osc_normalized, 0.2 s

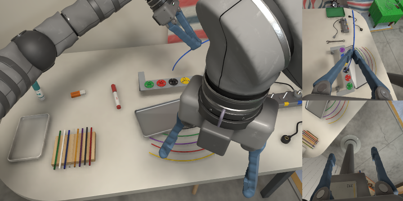R 327 -94 1165, 0 0 -100, 5 -100 0, 124. L 730 88 1094, 19 -64 -74, -96 -29 1, 0. Camera 141 -109 1510, 57 35 -74, 51 -86 -2

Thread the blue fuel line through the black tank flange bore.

[0.000, 0.000, 0.000, 0.000, 0.000, 0.000, -1.00, 0.009, 0.037, -0.021, -0.052, -0.020, -0.028, 1.00]
